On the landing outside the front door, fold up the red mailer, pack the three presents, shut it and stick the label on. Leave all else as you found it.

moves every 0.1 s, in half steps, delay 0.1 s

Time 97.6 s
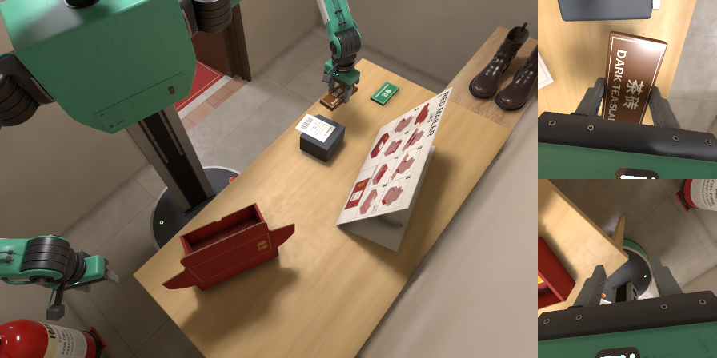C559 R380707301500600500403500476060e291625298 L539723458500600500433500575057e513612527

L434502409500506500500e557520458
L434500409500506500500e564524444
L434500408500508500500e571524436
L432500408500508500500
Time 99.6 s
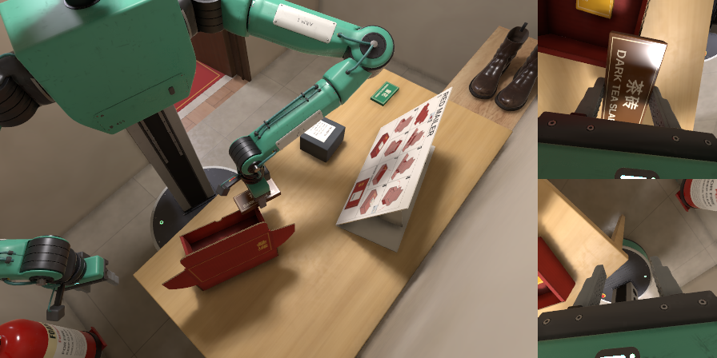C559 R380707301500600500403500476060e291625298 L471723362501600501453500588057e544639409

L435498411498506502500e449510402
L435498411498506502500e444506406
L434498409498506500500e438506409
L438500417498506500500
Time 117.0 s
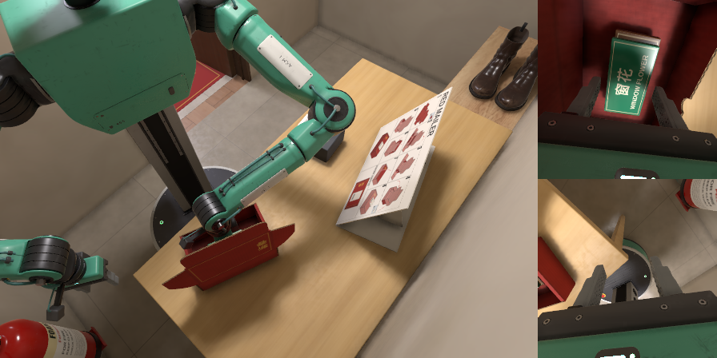C559 R380707301500600500403500476060e291625298 L452732336500600500458500591070e525658389

L499448504
L500480502
hold
hold
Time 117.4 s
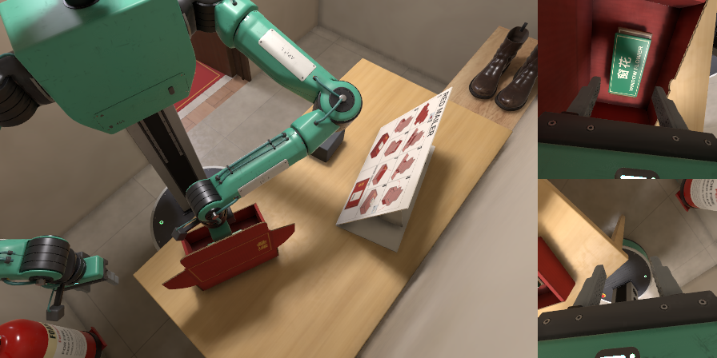C559 R380707301500600500403500476060e291625298 L452721336500600500458500591070e527652388

L483478526
L468454552
L460440563
L464446561
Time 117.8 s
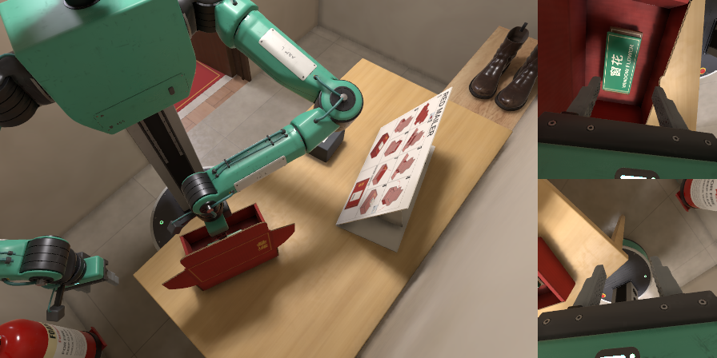C559 R380707301500600500403500476060e291625298 L449716340500600500458500591070e528651388

L477468537
L491490516
hold
hold
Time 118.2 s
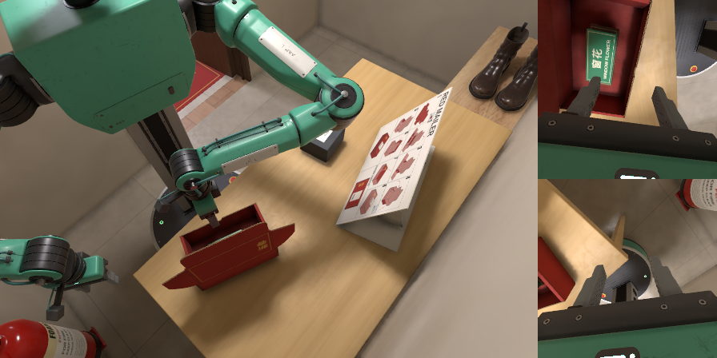C559 R380707301500600500403500476060e291625298 L444708348500600499458500591070e528649387

hold
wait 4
B497502498
B487508492
B473516483
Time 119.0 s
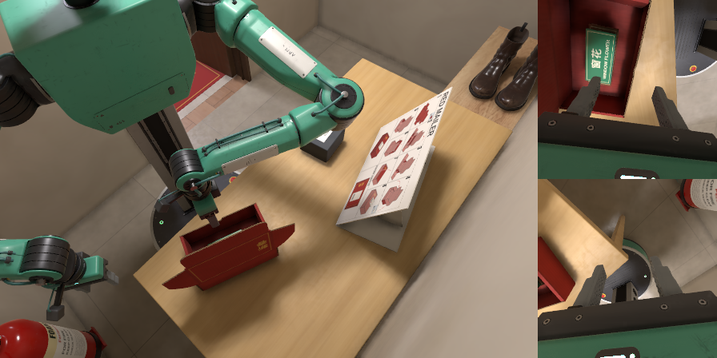C559 R380707301500600500403500476060e291625298 L444709348500600500458500591070e528649387

L498498511 B461523475
B455528470
B453530469
B456528471
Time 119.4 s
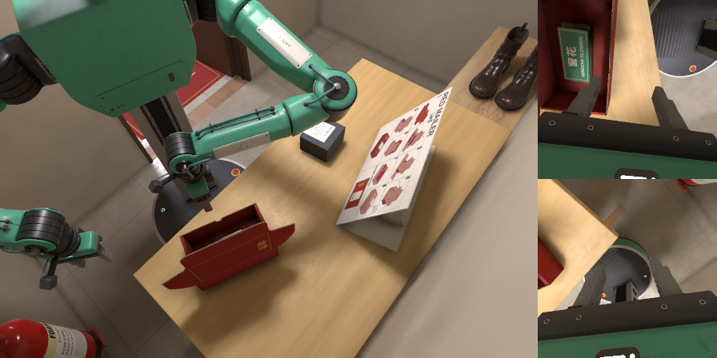C559 R371707319500600500401500483060e282625322 L438708363500600500464500593070e525649395

B463522476
B475515483
B488507492
hold
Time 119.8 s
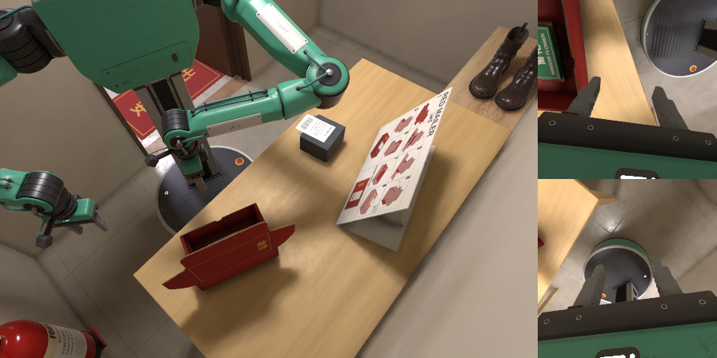C559 R364707339500600500401500490060e275625348 L433708378500600500471500596070e522650404

hold
hold
hold
hold
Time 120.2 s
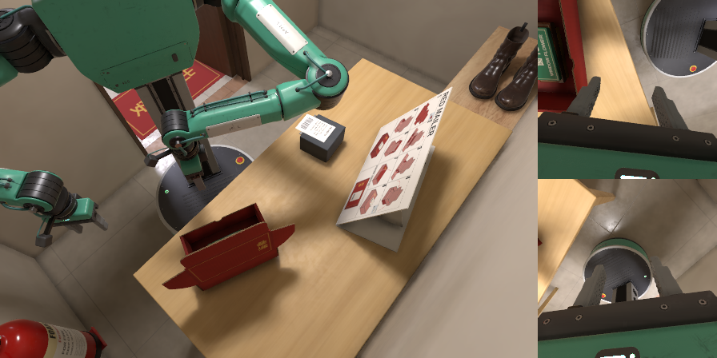C559 R363708339500600500400500490060e275625349 L433709377500600500471500596070e522650404

hold
hold
R516498489499486494497 L502478502
R530494477500470490496 L504454501
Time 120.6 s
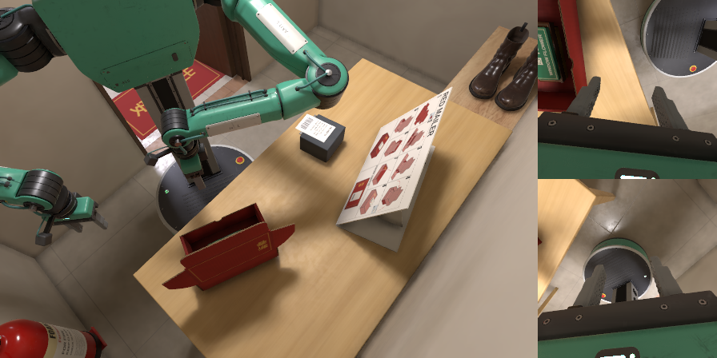C559 R364707339501600500401501489059e275625349 L433708378500600500471500596070e522649404

R539492471500462488500 L518452490498498502500
R541492469500462488497 L533466481498498502496
R539492471499464486500 L545478472498496502500
R539492471499464486500 L547486472
